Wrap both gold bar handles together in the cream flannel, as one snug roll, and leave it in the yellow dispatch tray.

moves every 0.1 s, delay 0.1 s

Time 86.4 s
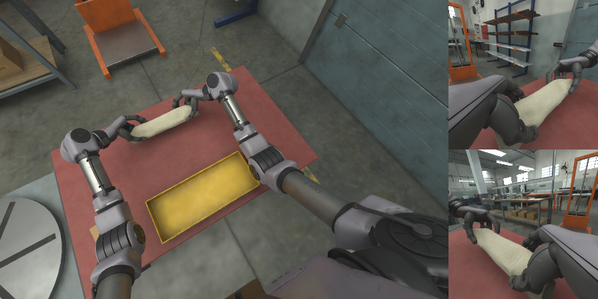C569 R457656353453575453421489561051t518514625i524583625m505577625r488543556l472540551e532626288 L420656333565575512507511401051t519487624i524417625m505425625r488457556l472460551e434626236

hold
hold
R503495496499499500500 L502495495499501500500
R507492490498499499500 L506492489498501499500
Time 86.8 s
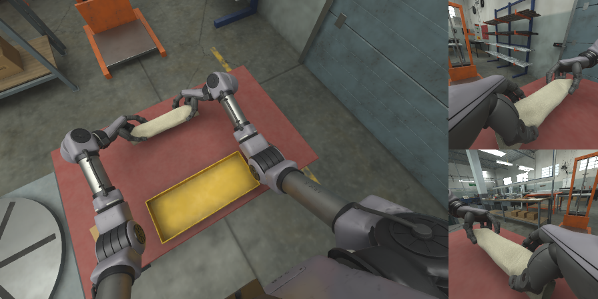C569 R458656353453575453421489561051t518514625i524583625m505577625r488543556l472540551e532626288 L420656333565575512507510401051t519487624i524417625m505425625r488457556l472460551e434626236

R514489480497499498500 L513489479497501498500
R519487472496498498500 L518487471496501497500
R523488465494498497500 L523488464495501497500
R525491461493498497500 L525491460494501496500
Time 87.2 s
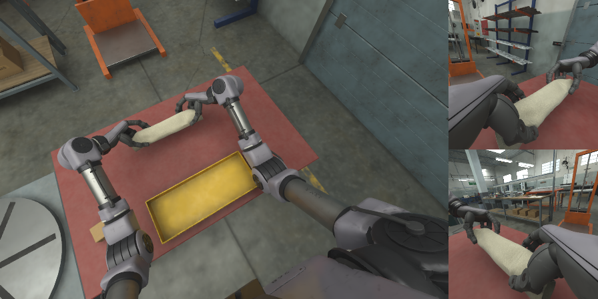C569 R464651344455574449421494561051t518515625i524583625m505577625r488543556l472540551e535632282 L426651323567574509508505400051t519487624i524418625m505425626r488457556l472460551e438632230

R527494459493498496500 L527494457493501496500
R527496458493498496500 L527496457493501496500
R527497458492498496500 L527496457493501496500
R527497458492498497500 L528496456493501495500
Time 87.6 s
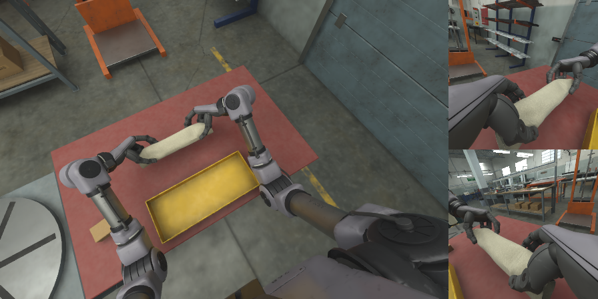C569 R475649326460571442420504560050t518515625i524583625m505577626r488543556l472540551e542641271 L437649306570571503509496400051t519487624i524418625m505425626r488457556l472460551e446641218

R527497459493498497500 L528497457493501495500
R528497458493497496500 L528497457493501495500
R527497459492497496500i499489499 L527498457493501495500
R526498459492498496500 L527498458493501495500
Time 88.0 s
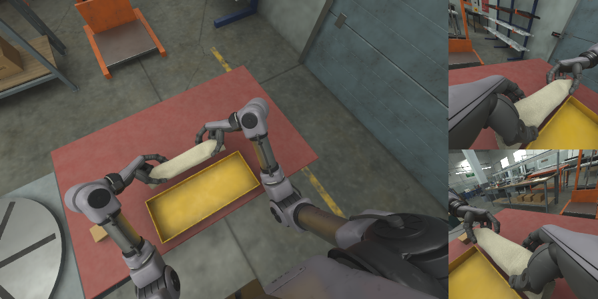C569 R486648308464567435420514558050t518515625i524583625m505576626r488543556l472540551e551646259 L449648287575567497509485401051t519487624i524418625m505425626r488457556l472460551e455647205

R525500459491498496500 L526500458492501495500
R525503459490498495500 L525503459491501494500i499511499
R523506462489499495500 L523507461490502493500
R521510464489499494500 L521510464489502493500
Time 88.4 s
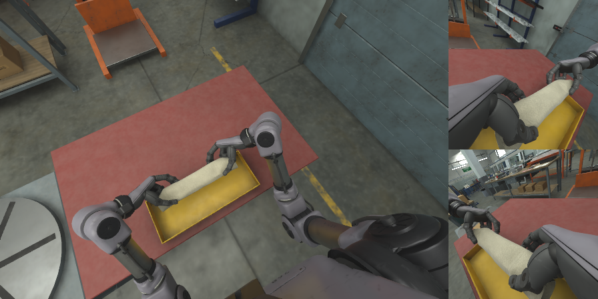C569 R496649291469561427421527555050t518515625i524583625m505576625r488543556l472540551e560649248 L460649270579561491509474404050t518487624i524418625m505425625r488457556l472460551e464650193

R517516470489498495500 L517516470490502494500
R513521478490498495500 L513521478491502494500
R507524489493499497500i499489499 L507524489494502496500
R501525498t498523495 L501524498497501498500
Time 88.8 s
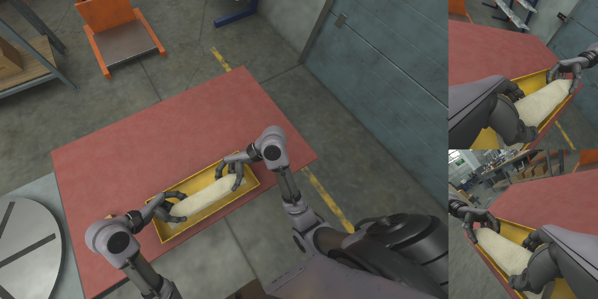C569 R503656279474552419424540550050t518515625i524583625m505576625r488543556l472540551e567650238 L466656258584552482506460409050t518487624i524418625m505425625r488457556l472460551e470650182

R496521507501499501500 L496521507501501500500
R493516512505499503500 L493516512505502502500
R491511515508499505500 L491511515508501504500
R492508513511499507500m500487496 L492508513511501506500
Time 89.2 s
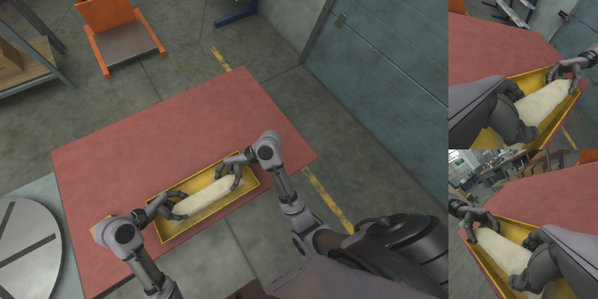C569 R501664282473554420423537551049t518515624i524583625m505576625r488543556l472540551e567650236 L465664261583554483506463407051t519487624i524418625m505425625r488457556l472460551e471650181

R495505509513499508500 L495506509514501508500
R497504505515499509500 L498505505515501509500
R499504503516500510500m500487497 L499503502516501509500
R499503502517500510500 L499503501516501509500t498476496
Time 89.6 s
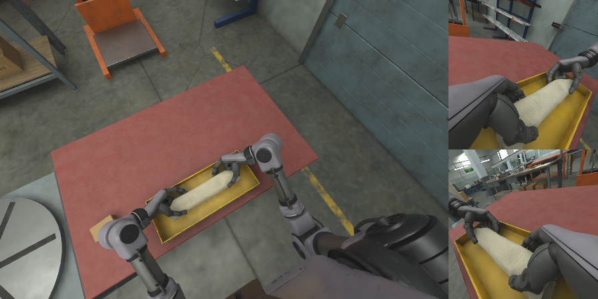C569 R499667286466565432420518557049t518515624i524583625m505576625r488543556l472540551e566650234 L462667265575566495509482402050t518487624i524418625m505425625r488457556l472460551e473650180

R499503501516499510500 L499503501516501509500
R499503501515499509500 L499503501515501508500
R500502501511499507500 L500502501511501506500
R500501501507499504500 L500502501507501504500
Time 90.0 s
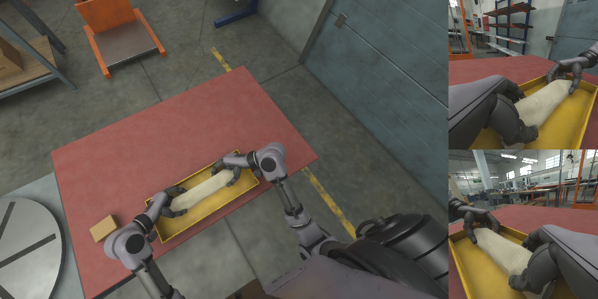C569 R498669287457574448419494559049t518515624i524583625m505576625r488543556l472540551e571649227 L462668266567574511510506401051t518487624i524418625m505425625r488457556l472460551e477648173

R500501501504499502500
L499501500501502501500
hold
L500500500
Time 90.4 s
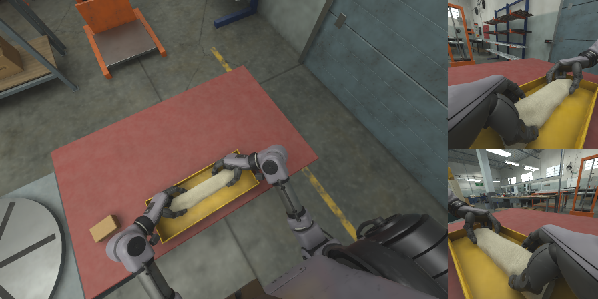C569 R498669288455575452419489558049t519515624i524583625m505575625r488543556l472540551e572649225 L461669266565575514509511401050t519487624i524418625m505425625r488457556l472460551e478648171

hold
L500500500500501500500
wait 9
Rt498522496m500488497 Lt498478496m500512497
R500500500t497512499i500494500m500496499r500499503l500499503 L500499500t498487499i500505500m500504499r500501503l500501503
Rt496498500i500501500m500507500r500498508l501498506 L500498500t497500500i500498500m500493500r500501506l500501505
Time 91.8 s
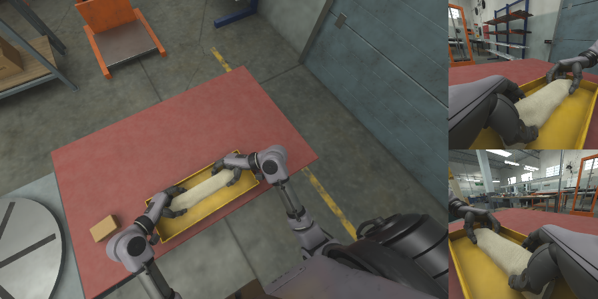C569 R498669288455575452419489558049t519515624i524583625m505575625r488543556l472540551e572649225 L461669266565575515510511401051t518487624i524418625m505425625r488457556l472460551e478648171

R500499500t496492500i500504500m500512500r500499507l500499506 L500498500t497506500i500495500m500488500r500502509l500500506
Rt496491500i500505500m500513500r500499506l500499505 L500498500t497507500i500495500m500487500r500502507l500501505
R500499500t497491500m500507500r500499504l500499504 L500498500t498508500i500496500m500492500r500501505l500501504
R500498500t499497500 L500498500t499503500i500499500m500498500
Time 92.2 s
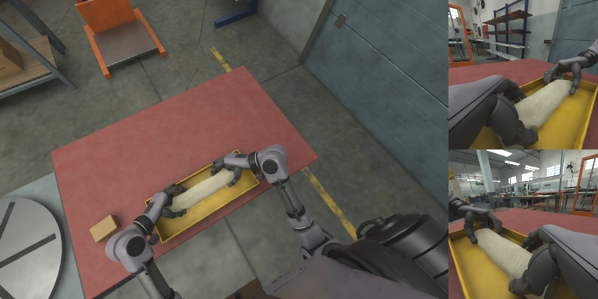C569 R498668288455575452419489558065t515507625i524587625m505587625r489541564l473538558e572649225 L461668266565575514509511401064t515492625i524413625m505413625r489460565l473461558e478648171

R500497500 L500498500
R499497500t501502500i500499500 L500497500t500499500
R500497500t501501500 L500496500
R500495500 L500495500
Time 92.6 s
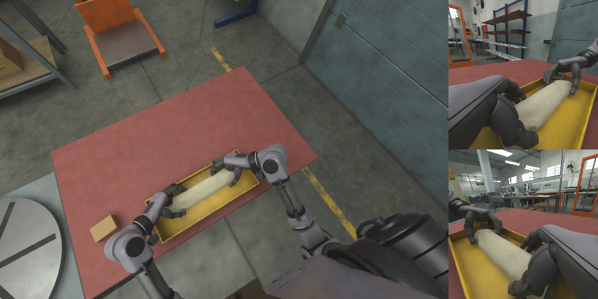C569 R498667288455575451419489557067t515506625i524588625m505588625r489540566l473537560e572649225 L461667266565575514509511401067t515494625i524412625m505413626r489460566l473462559e478648171

R501494500 L500495500
R501494501 L499494500
R502493501 L497492499
R504488502 L496488498
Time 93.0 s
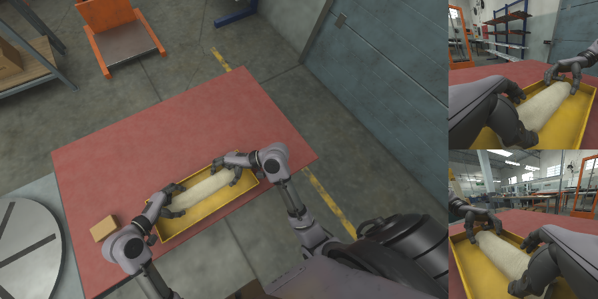C569 R499665288455575451419489557067t515506625i524587625m505588625r489540566l473537560e573649226 L461664266565575514509511401067t515494625i524412625m505413626r489460566l473462559e478648171

R506483503 L494484497
R507480506 L491480498
R507478510 L488477499
R507475515 L484474502
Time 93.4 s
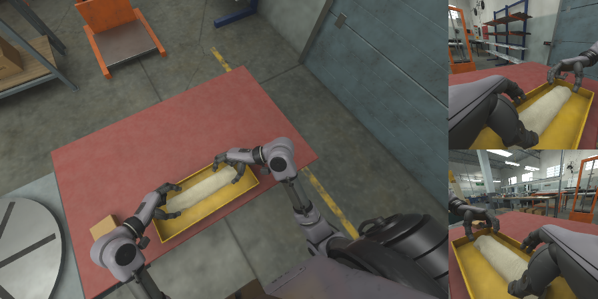C569 R501658290455575451419489557067t515506625i524587625m505588625r489540566l473537560e577649230 L458657265565575514509511401067t515494625i524412625m505413626r489460566l473462559e472649170

R508473519 L481473505
R507473520 L479474506
R506474520 L480475506
R504480515 L484480505
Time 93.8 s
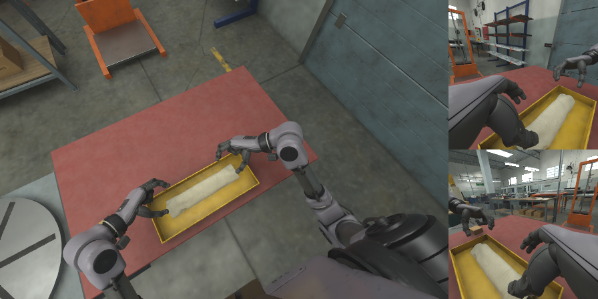C569 R504646297456575451419489557067t515506625i524587625m505588625r489540566l473537560e587646244 L450646267564575514509511401067t515494625i524412625m505413626r489460566l473462559e455648170

R504487511 L490487504
L496494501
R501498501
hold
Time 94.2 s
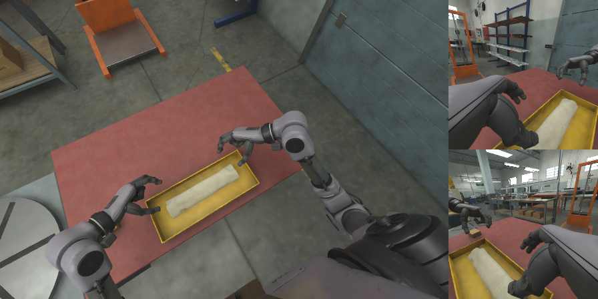C569 R506642301456575451419489557067t515506625i524587625m505588625r489540566l473537560e594643253 L446641268565575514509511401067t515494625i524412625m505413626r489460566l473462559e444646170

hold
hold
hold
hold
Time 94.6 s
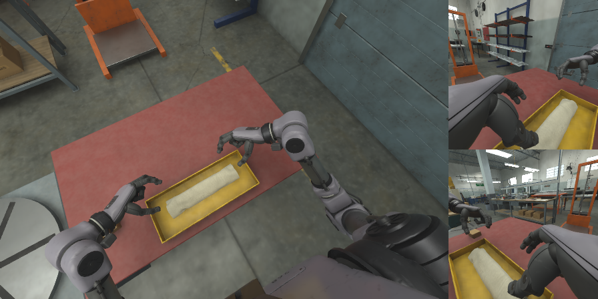C569 R505641301455575451419489557067t515506625i524587625m505588625r489540566l473537560e594643253 L446641268565575514509511401067t515494625i524412625m505413626r489460566l473462559e444646170

hold
hold
hold
hold
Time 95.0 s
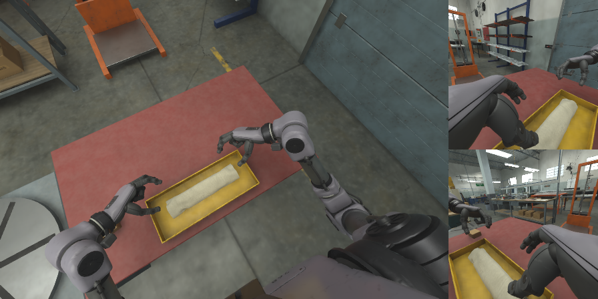C569 R505641301455575451419489557067t515506625i524587625m505588625r489540566l473537560e594643253 L446641268565575514509511401067t515494625i524412625m505413626r489460566l473462559e444646170

done
